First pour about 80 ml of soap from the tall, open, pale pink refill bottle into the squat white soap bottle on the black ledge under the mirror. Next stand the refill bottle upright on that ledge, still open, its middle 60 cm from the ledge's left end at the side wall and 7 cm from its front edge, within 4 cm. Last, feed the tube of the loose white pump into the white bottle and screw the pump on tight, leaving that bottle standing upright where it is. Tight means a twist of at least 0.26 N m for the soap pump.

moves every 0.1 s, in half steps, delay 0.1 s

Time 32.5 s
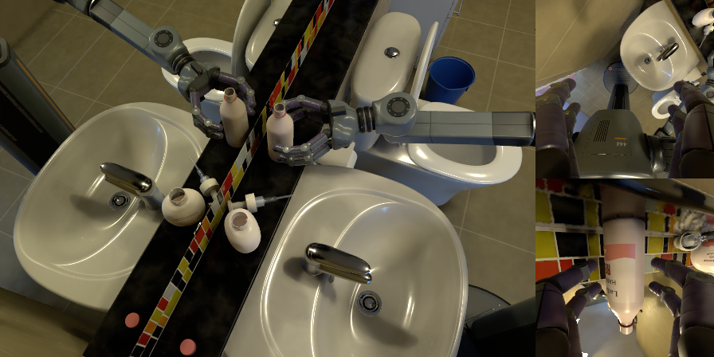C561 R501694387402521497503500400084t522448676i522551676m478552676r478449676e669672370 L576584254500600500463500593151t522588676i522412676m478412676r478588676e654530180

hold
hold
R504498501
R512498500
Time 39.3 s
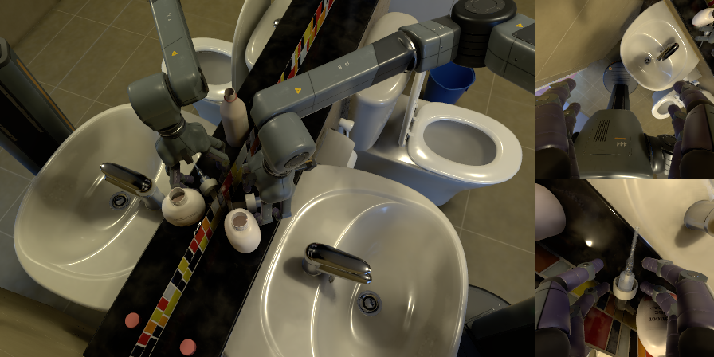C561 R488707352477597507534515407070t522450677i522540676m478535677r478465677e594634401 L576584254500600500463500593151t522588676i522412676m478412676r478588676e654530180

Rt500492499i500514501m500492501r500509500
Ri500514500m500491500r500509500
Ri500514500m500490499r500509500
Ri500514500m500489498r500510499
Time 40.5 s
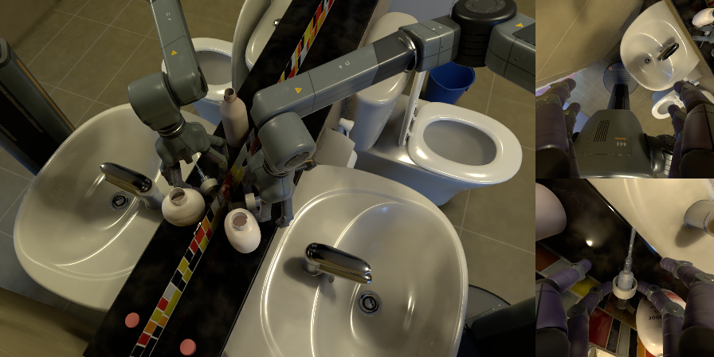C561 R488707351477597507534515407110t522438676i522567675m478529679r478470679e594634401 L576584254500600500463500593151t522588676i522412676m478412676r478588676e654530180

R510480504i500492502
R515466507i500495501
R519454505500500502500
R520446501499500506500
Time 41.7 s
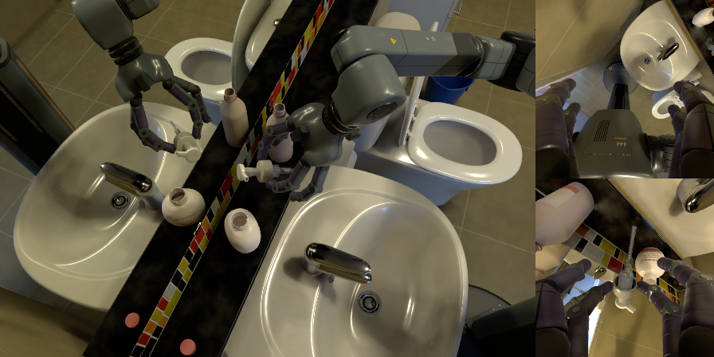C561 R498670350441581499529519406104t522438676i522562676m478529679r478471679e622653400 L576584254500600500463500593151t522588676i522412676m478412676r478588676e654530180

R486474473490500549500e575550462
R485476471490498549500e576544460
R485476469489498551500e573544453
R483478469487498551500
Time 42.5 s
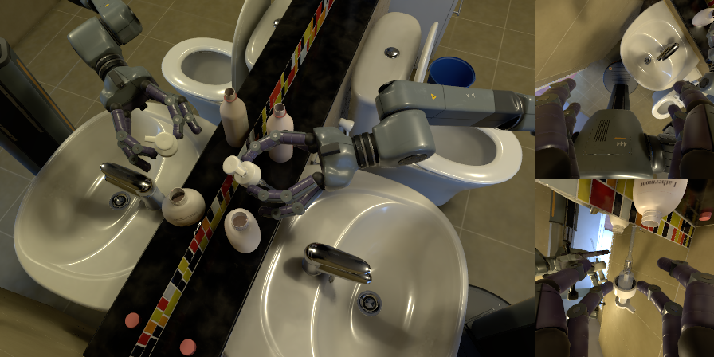C561 R489658339403521489515521403104t522438676i522562676m478529679r478471679e649673381 L576584254500600500463500593151t522588676i522412676m478412676r478588676e654530180

R469520466488498549500e509550422
R469524468490498545500e490534452
R474520475492498535500
R482516485494500523500
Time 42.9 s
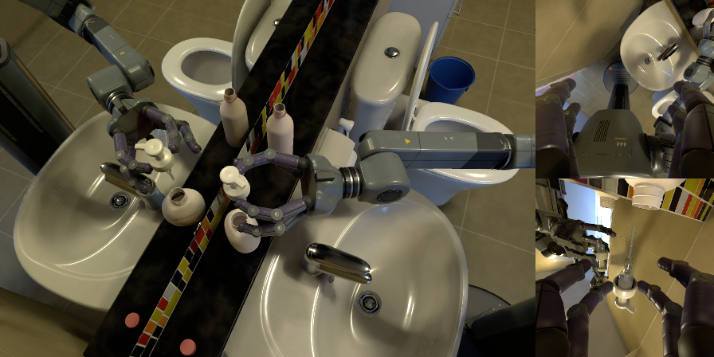C561 R483661332402487488510517402104t522438676i522562676m478529679r478471679e651684365 L576584254500600500463500593151t522588676i522412676m478412676r478588676e654530180

hold
R499502496499500504500
hold
R500500498
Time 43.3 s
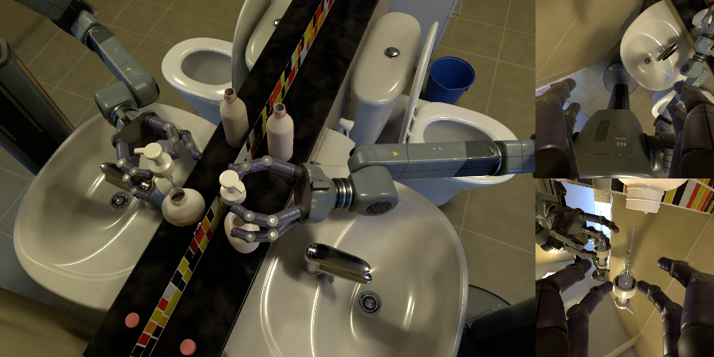C561 R481662331403479489508516402104t522438676i522562676m478529679r478471679e648685364 L576584254500600500463500593151t522588676i522412676m478412676r478588676e654530180

hold
R500508500498498500500
R502516498496498499500
R502530498e500494510
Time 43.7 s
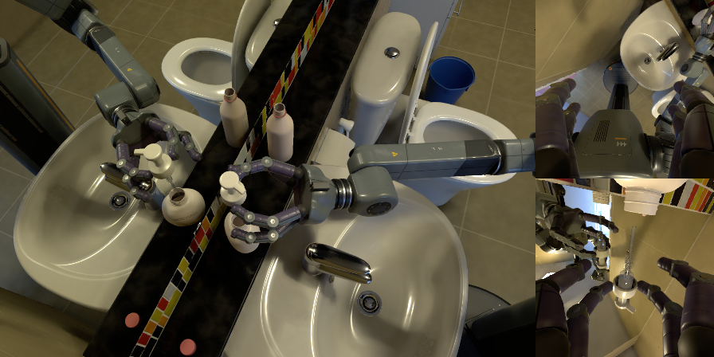C561 R481663331403479488509515402104t522438676i522562676m478529679r478471679e648685365 L576584254500600500463500593151t522588676i522412676m478412676r478588676e654530180

R502540498498500502500e497492516
R500550498e495490519
R500554500498500500500
R500554500
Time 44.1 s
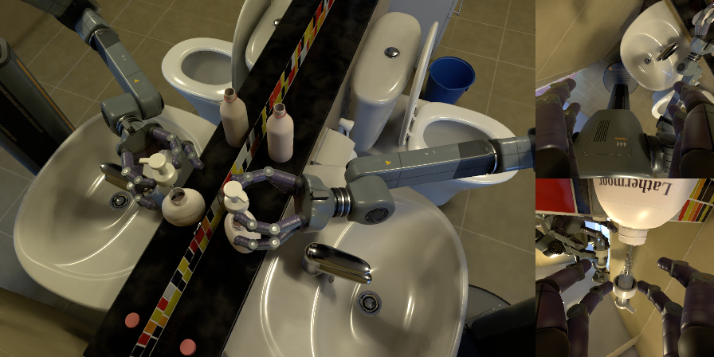C561 R482672330403479488509514401104t522438676i522562676m478529679r478471679e648683368 L576584254500600500463500593151t522588676i522412676m478412676r478588676e654530180

R500552500
R500546498
R500538500
R500532500
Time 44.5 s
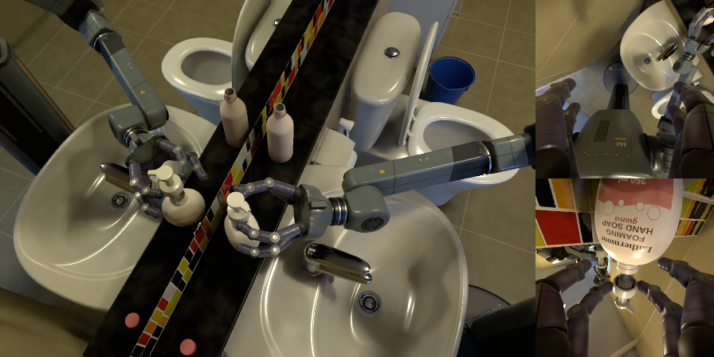C561 R482683330403479488509513401104t522438676i522562676m478529679r478471679e646682370 L576584254500600500463500593151t522588676i522412676m478412676r478588676e654530180

R500526500
R500524498
R500524500
R502518500
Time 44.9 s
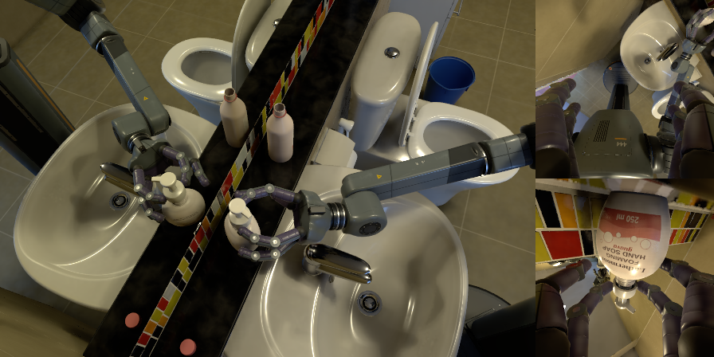C561 R481689330403479488509513401104t522438676i522562676m478529679r478471679e645682370 L576584254500600500463500593151t522588676i522412676m478412676r478588676e654530180

R500512500e494496509
R500508500
R500504500
hold
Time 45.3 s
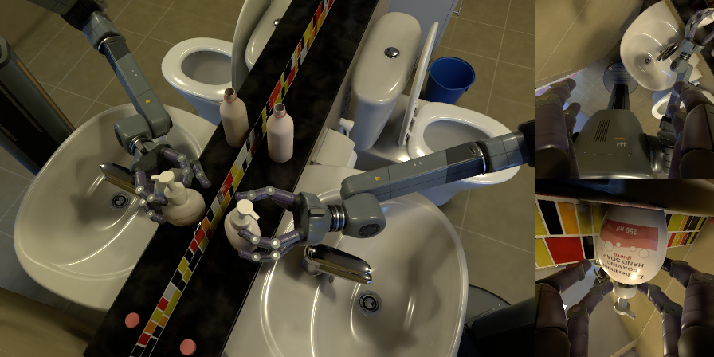C561 R482691330403479488509513401104t522438676i522562676m478529679r478471679e644682371 L576584254500600500463500593151t522588676i522412676m478412676r478588676e654530180

hold
Ri500501500m500509500r500490500
Rr500491500
Rm500509500r500491500
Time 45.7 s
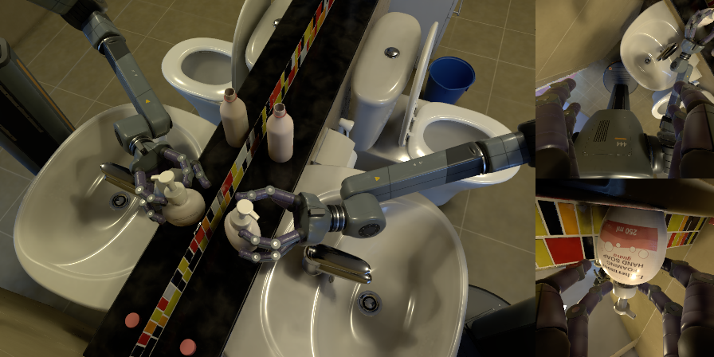C561 R482691330403479488509513401105t522438676i522562676m478532679r478467679e644682372 L576584254500600500463500593151t522588676i522412676m478412676r478588676e654530180

Rm500507499r500494499
Rm500502498r500497498
Rr500499498
Rm500499498r500501498
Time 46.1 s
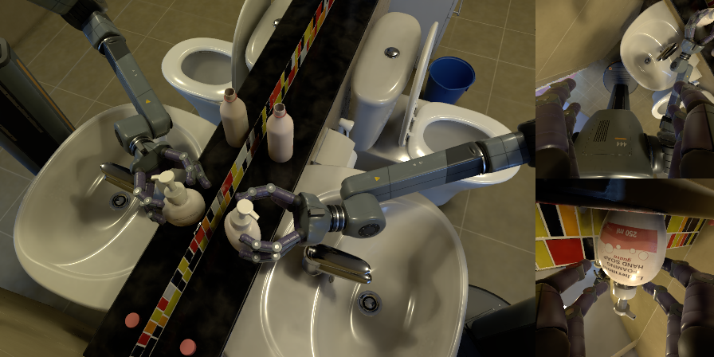C561 R482691330403479488509513401105t522438676i522562676m478539678r478460678e644682371 L576584254500600500463500593151t522588676i522412676m478412676r478588676e654530180

hold
hold
hold
hold
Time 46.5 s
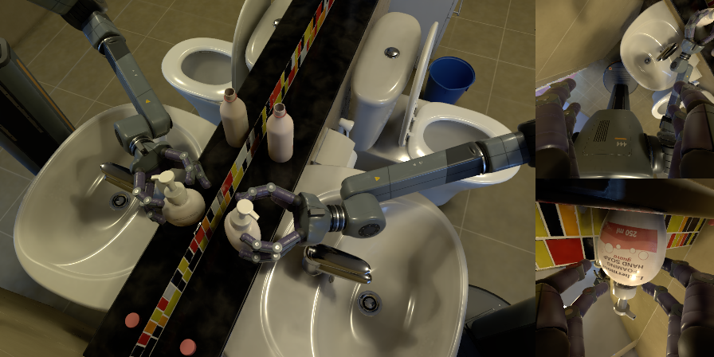C561 R482691330403479488509513401105t522438676i522562676m478538676r478461676e644682371 L576584254500600500463500593151t522588676i522412676m478412676r478588676e654530180

hold
hold
R502498500503498494500
R504496501505498485500
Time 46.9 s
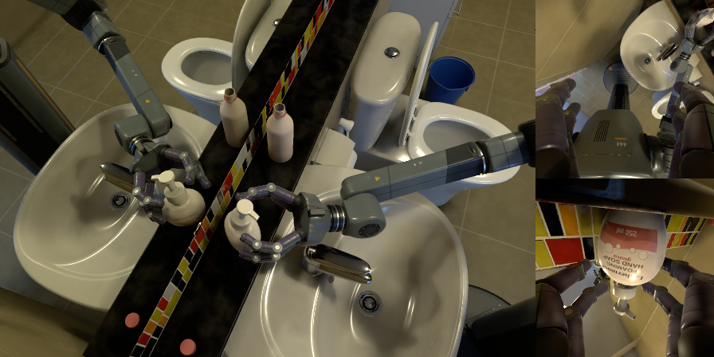C561 R482691330403480488509513401105t522438676i522562676m478538676r478461676e644682371 L576584254500600500463500593151t522588676i522412676m478412676r478588676e654530180

R508492499507496473500
R512488500508494465500
R512486500511492461500
R510486500511492459500e521520457
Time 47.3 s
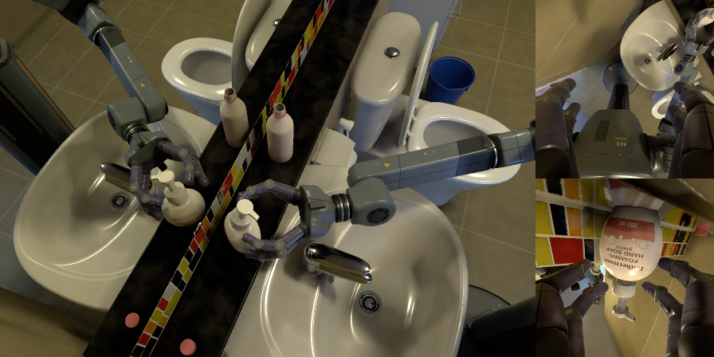C561 R483690330401502484516516403105t522438676i522562676m478539676r478461676e649680372 L576584254500600500463500593151t522588676i522412676m478412676r478588676e654530180

R508484499511492457500e501524460
R506486499512492453500e475520478
R504488503510492451500e450508510
R503486505510492451500e428492543
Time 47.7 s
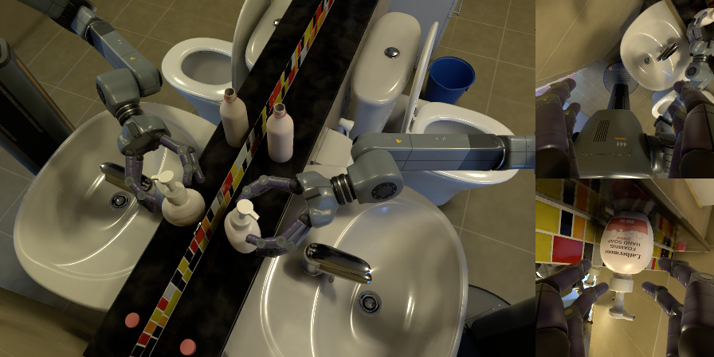C561 R485688330408534479528517405105t522438676i522562676m478539676r478461676e650684365 L576584254500600500463500593151t522588676i522412676m478412676r478588676e654530180

R501486504512492453500e409482556
R497486504512492453500e395474555
R493486503512492451500
R492486501512492451500
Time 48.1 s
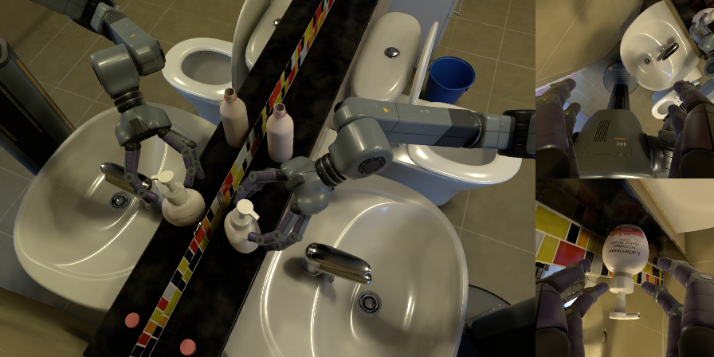C561 R486686331427564479538513408105t522438676i522562676m478539676r478461676e632681375 L576584254500600500463500593151t522588676i522412676m478412676r478588676e654530180

R489488502512490451500
R488488502512490451500
R487488504512492453500
R487490506511492457500
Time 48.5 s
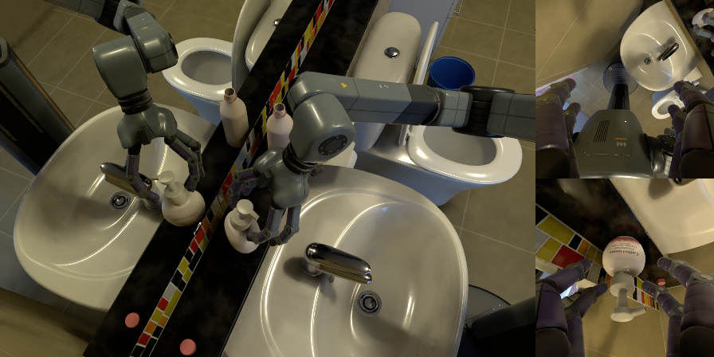C561 R485684331455587482547506412105t522438676i522562676m478539676r478461676e607671383 L576584254500600500463500593151t522588676i522412676m478412676r478588676e654530180

R489492504510494467500
R493494503506496479500
R498496502502498488500
hold
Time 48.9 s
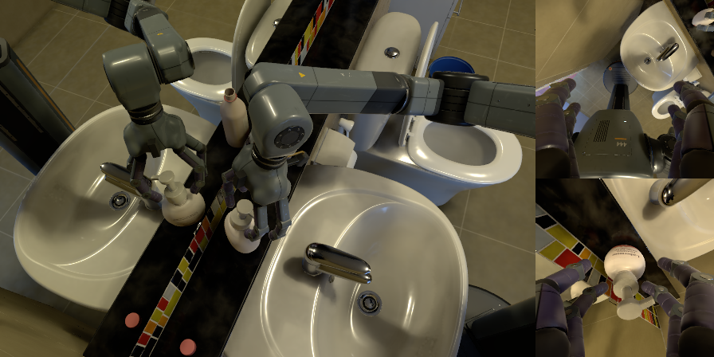C561 R484683332476596485551500414105t522438676i522562676m478539676r478461676e589661384 L576584254500600500463500593151t522588676i522412676m478412676r478588676e654530180

hold
hold
Rm500494500r500506500
Rm500494502r500506502
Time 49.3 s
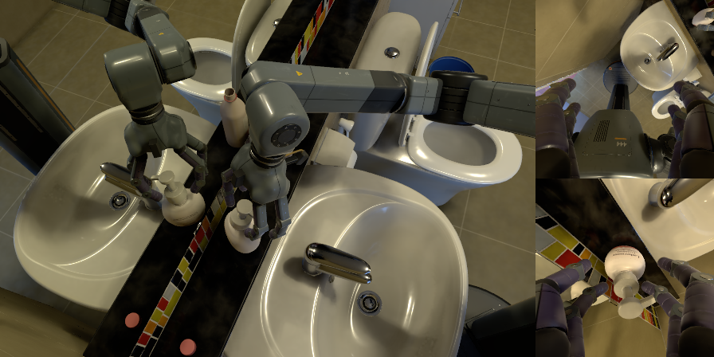C561 R484683332477596485551500414105t522438676i522562676m478538676r478461676e588660384 L576584254500600500463500593151t522588676i522412676m478412676r478588676e654530180

Rm500494502r500506502
Rm500493501r500507501
Rm500491500r500509500
Rm500491500r500510499
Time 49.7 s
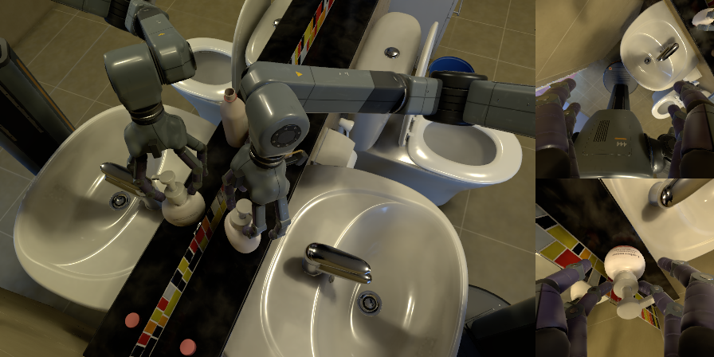C561 R484683332476596485551500414105t522438676i522562676m478530678r478469678e588660384 L576584254500600500462500593151t522588676i522412676m478412676r478588676e654530180

Rm500491500r500511499
Rm500489498r500510498
hold
hold
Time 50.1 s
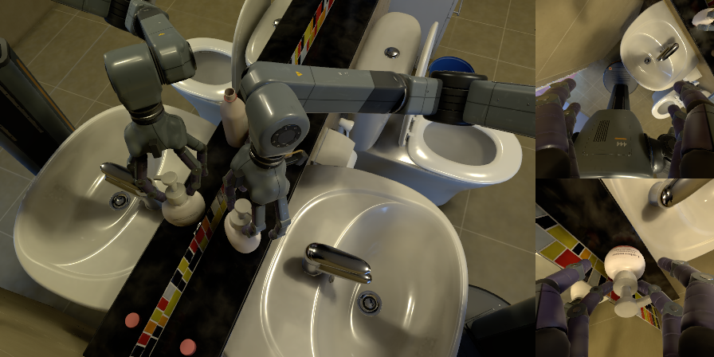C561 R484683332476596485551500414105t522438676i522562676m478529679r478471679e588660384 L576584254500600500463500593151t522588676i522412676m478412676r478588676e654530180

hold
R500506498
R500512498
R502514500
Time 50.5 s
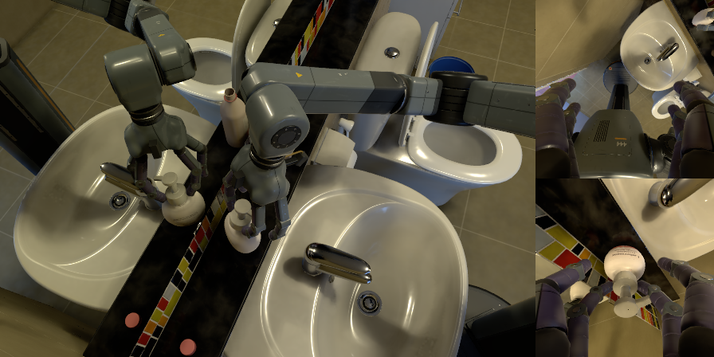C561 R484684332476596485551500414105t522438676i522562676m478529679r478471679e588660384 L576584254500600500463500593151t522588676i522412676m478412676r478588676e654530180

R502514500500504500500
R503512496502522500500
R504512490502546498500e501518484
R505512485500568498500e494526473
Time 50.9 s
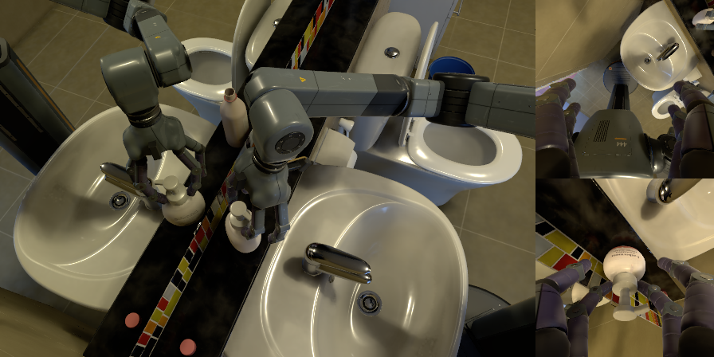C561 R484685332474596488541500409105t522438676i522562676m478528678r478470679e589661383 L576584254500600500463500593151t522588676i522412676m478412676r478588676e654530180

R503512480500582498500e486526465
R502512478500590498500e475524457
R500510478500592498500e466522448
R496510477501590496500e460514449
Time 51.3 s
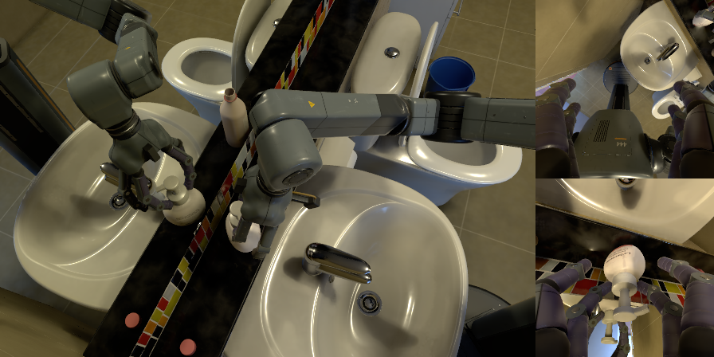C561 R484685329472596505481499402105t522438676i522562676m478528678r478470679e586666377 L576584254500600500463500593151t522588676i522412676m478412676r478588676e654530180

R491510478499586496500e453488468
R490510484498574498500e455470488
R492510488500560498500e462470496
R495510493500536498500e478482496
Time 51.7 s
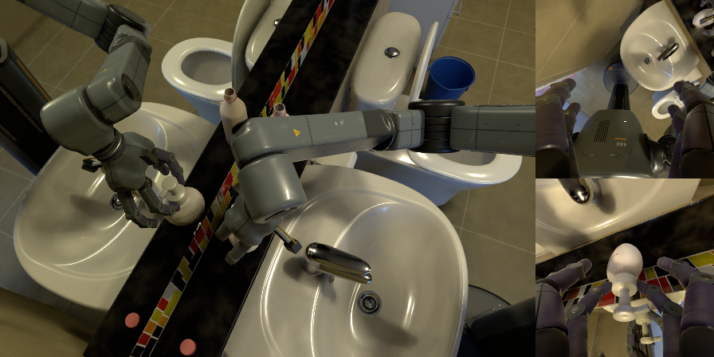C561 R483685325480596520429500429105t522438676i522562676m478528678r478470679e577665370 L576584254500600500463500593151t522588676i522412676m478412676r478588676e654530180

hold
hold
hold
hold
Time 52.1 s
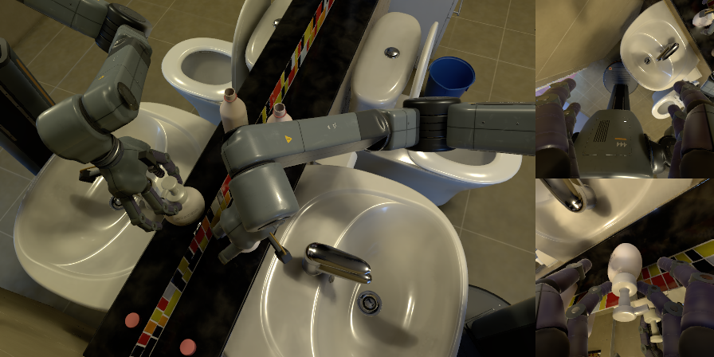C561 R483685325482596523422500437105t522438676i522562676m478528678r478470679e574662369 L576584254500600500462500593151t522588676i522412676m478412676r478588676e654530180

hold
hold
hold
hold
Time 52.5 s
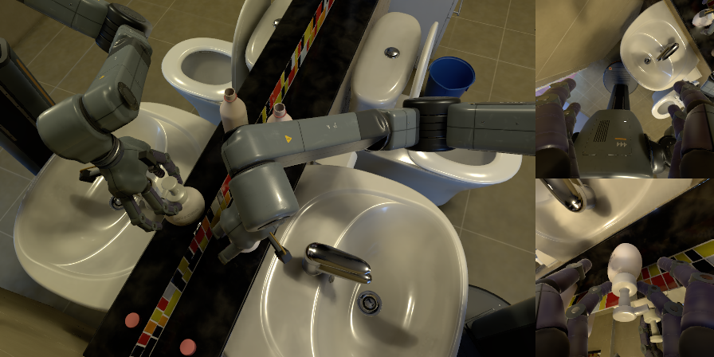C561 R483685325482596522422500437105t522438676i522562676m478528678r478470679e574662369 L576584254500600500462500593151t522588676i522412676m478412676r478588676e654530180

hold
hold
hold
hold
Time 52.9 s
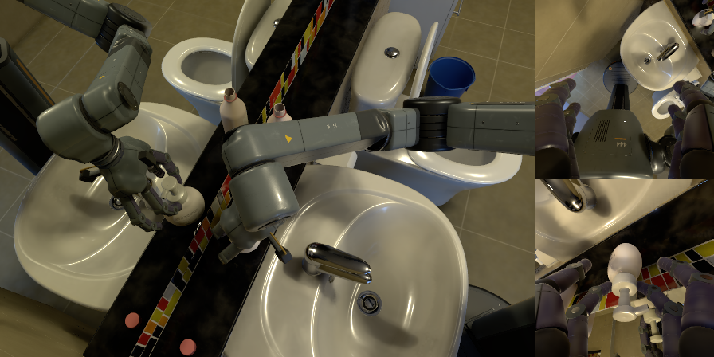C561 R483685325482596522422500437105t522438676i522562676m478528678r478470679e574662369 L576584254500600500462500593151t522588676i522412676m478412676r478588676e654530180

hold
hold
hold
hold
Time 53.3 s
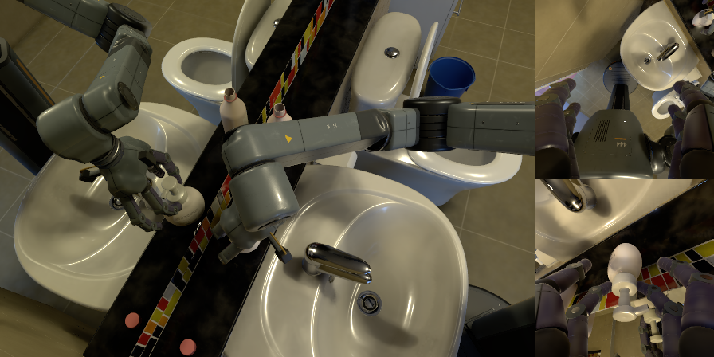C561 R483685325482596522422500437105t522438676i522562676m478528678r478470679e574662369 L576584254500600500462500593151t522588676i522412676m478412676r478588676e654530180

hold
hold
hold
hold
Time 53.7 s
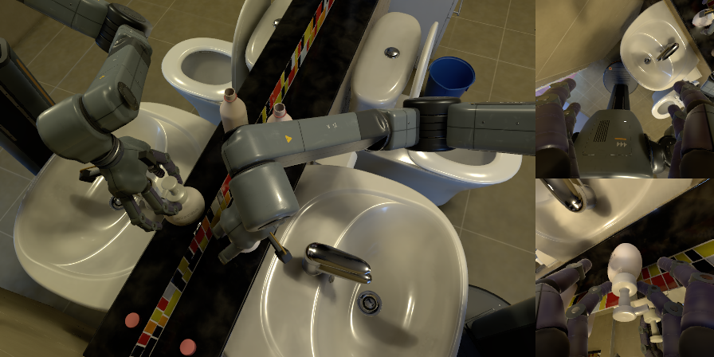C561 R483685325482596522422500437105t522438676i522562676m478528678r478470679e574662369 L576584254500600500462500593151t522588676i522412676m478412676r478588676e654530180

hold
hold
hold
hold
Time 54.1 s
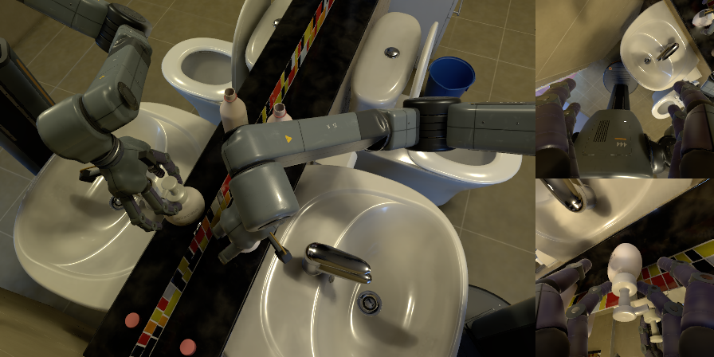C561 R483685325482596522422500437105t522438676i522562676m478528678r478470679e574662369 L576584254500600500462500593151t522588676i522412676m478412676r478588676e654530180

hold
hold
hold
hold
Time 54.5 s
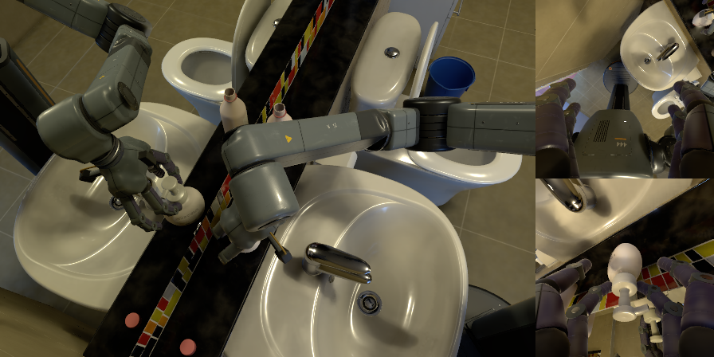C561 R483685325482596522422500437105t522438676i522562676m478528678r478470679e574662369 L576584254500600500462500593151t522588676i522412676m478412676r478588676e654530180

hold
hold
hold
hold
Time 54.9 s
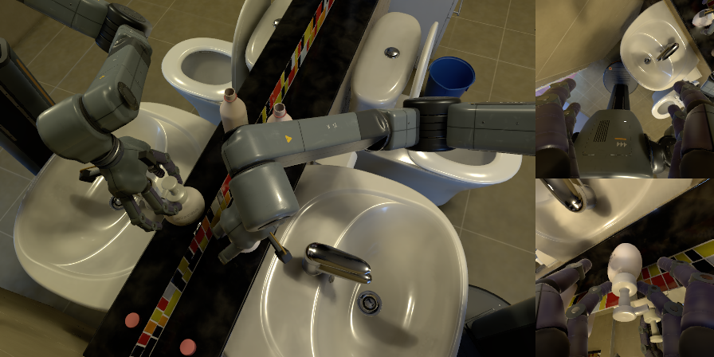C561 R483685325482596522422500437105t522438676i522562676m478528678r478470679e574662369 L576584254500600500462500593151t522588676i522412676m478412676r478588676e654530180

hold
hold
hold
hold
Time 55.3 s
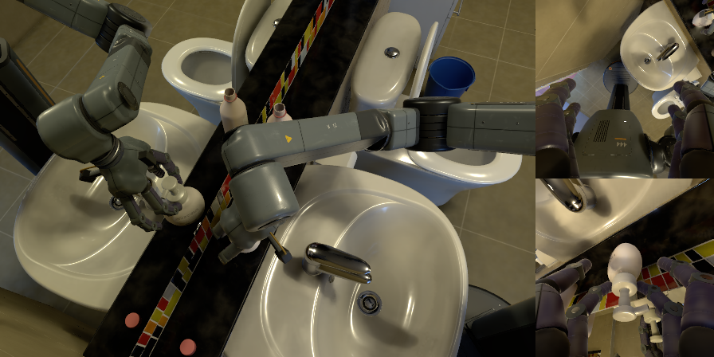C561 R483685325482596522422500437105t522438676i522562676m478528678r478470679e574662369 L576584254500600500462500593151t522588676i522412676m478412676r478588676e654530180

hold
hold
hold
hold
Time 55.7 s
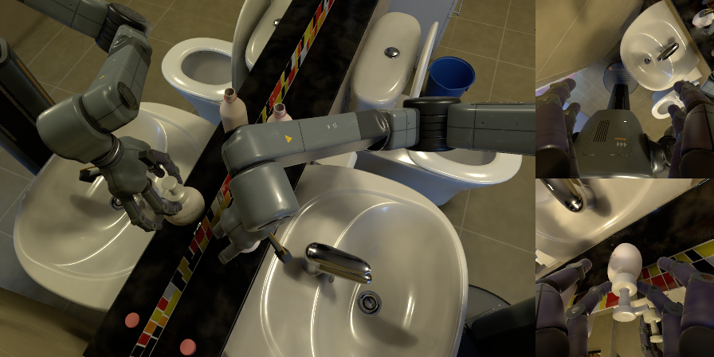C561 R483685325482596522422500437105t522438676i522562676m478528678r478470679e574662369 L576584254500600500462500593151t522588676i522412676m478412676r478588676e654530180

hold
hold
hold
hold
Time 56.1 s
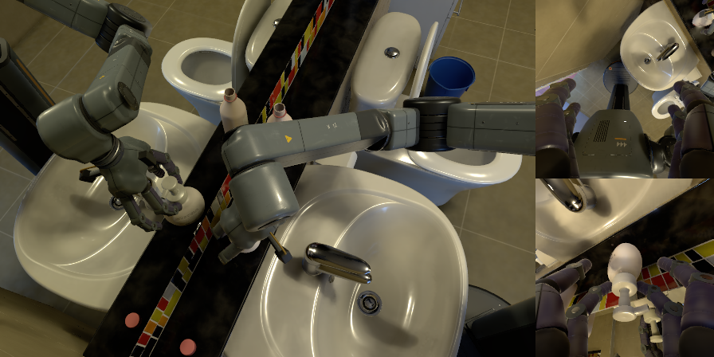C561 R483685325482596522422500437105t522438676i522562676m478528678r478470679e574662369 L576584254500600500462500593151t522588676i522412676m478412676r478588676e654530180

hold
hold
Rt500509500i500495500m500493498r500508498
Rt500515500i500489500
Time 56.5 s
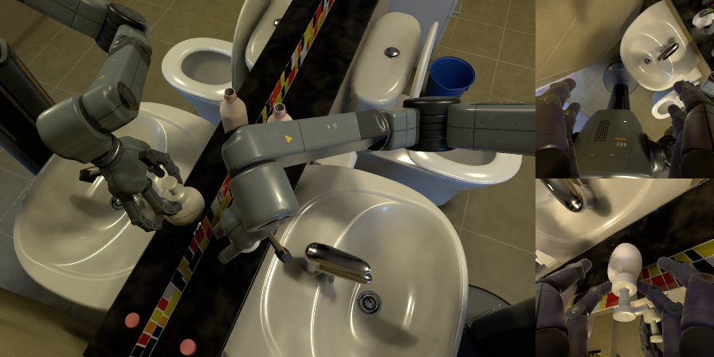C561 R483685325482596522422500437105t522438676i522562676m478528678r478470679e574662369 L576584254500600500462500593151t522588676i522412676m478412676r478588676e654530180

Rt500514500i500489500
Rt500511500i500489500m500494498r500507498
Rt500512500i500488500r500506498
Rt500505500i500488500m500495499
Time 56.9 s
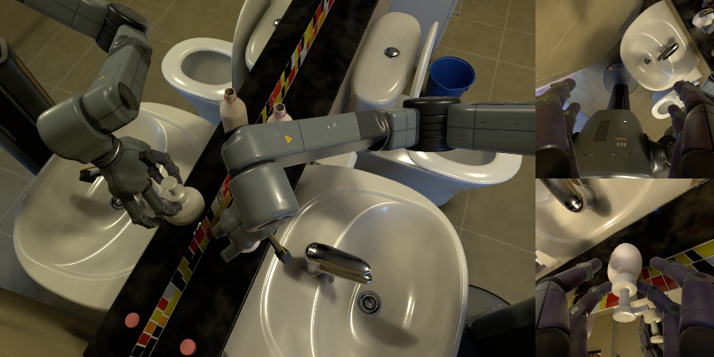C561 R483685325482596522422500437074t522456676i522549676m478528677r478470678e574662369 L576584254500600500462500593151t522588676i522412676m478412676r478588676e654530180

Rt500505500i500490500m500496499r500505499
Rm500510499r500493499
R502504500498492500500m500511498r500491498e504494513
R507494507498464500500m500511498r500491498e513462555
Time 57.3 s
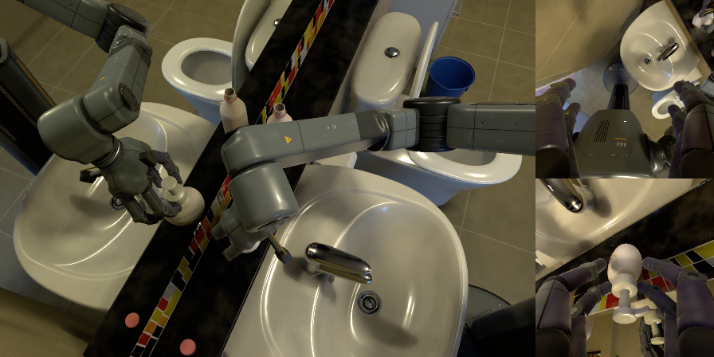C561 R483686325482596522423500437056t522463676i522538676m478532677r478467677e574662369 L576584254500600500462500593151t522588676i522412676m478412676r478588676e654530180

R514484514500436500500m500503499r500497499e524432587
R517484519498414500500m500499500e538432589
R512490522498402498500m500498501r500502501e548446577
R507494521498402498500e547456561
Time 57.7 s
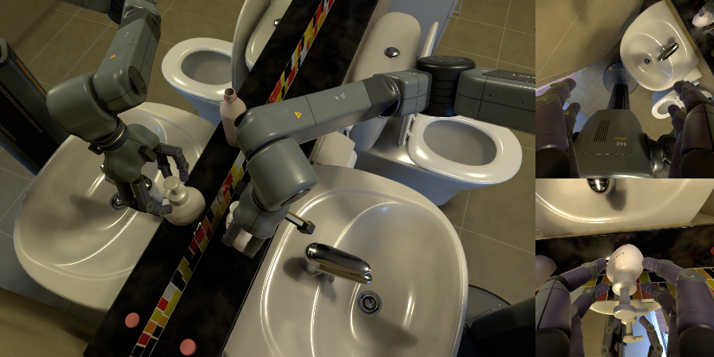C561 R485684327474596510464500407055t522463676i522537676m478538675r478462675e579651384 L576584254500600500463500593151t522588676i522412676m478412676r478588676e654530180

R501498520498408500500e541466545
R497500518498414500500e531476532
R495500517500422500500e519484517
R493498515500436500500
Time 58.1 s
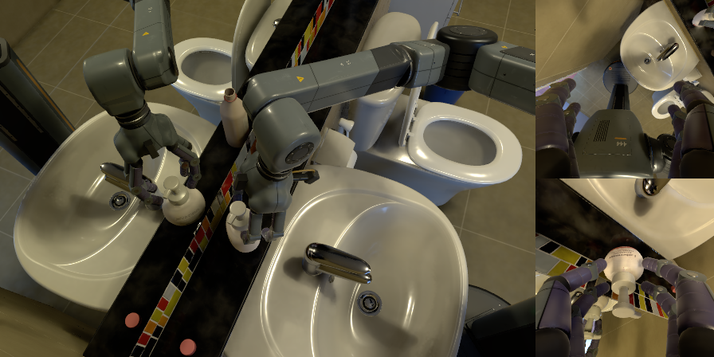C561 R485684331474596491531500405055t522463676i522537676m478537676r478463676e588644394 L576584254500600500462500593151t522588676i522412676m478412676r478588676e654530180

R497500508500464500500
hold
hold
hold
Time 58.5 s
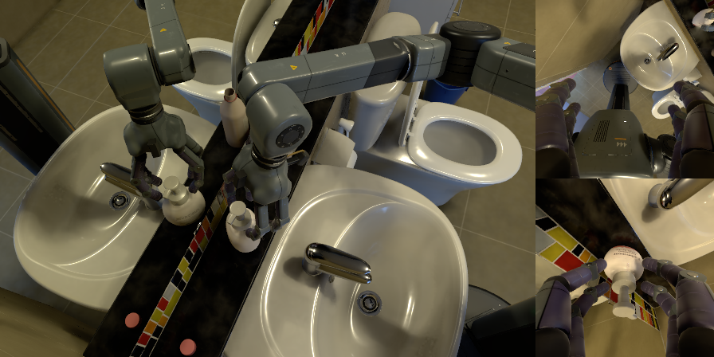C561 R485683332477596486552500414055t522463676i522537676m478537676r478463676e589642396 L576584254500600500463500593151t522588676i522412676m478412676r478588676e654530180

hold
hold
hold
hold
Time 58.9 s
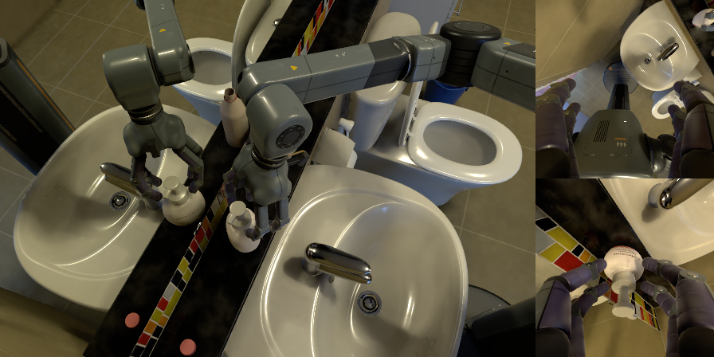C561 R485684332477596486551500414055t522463676i522537676m478537676r478463676e589642396 L576584254500600500463500593151t522588676i522412676m478412676r478588676e654530180

hold
hold
Rm500496500r500504500
Rm500494502r500506502
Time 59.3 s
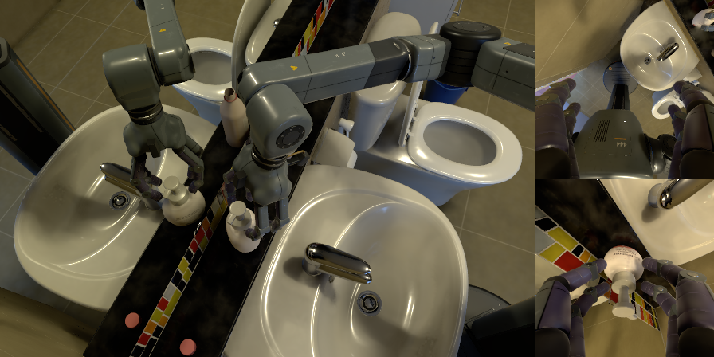C561 R485684332477596486551500414055t522463676i522537676m478537676r478463676e589642396 L576584254500600500463500593151t522588676i522412676m478412676r478588676e654530180

Rr500506502
Rm500493501r500507501
Rm500491500r500509500
Rm500491499r500510499
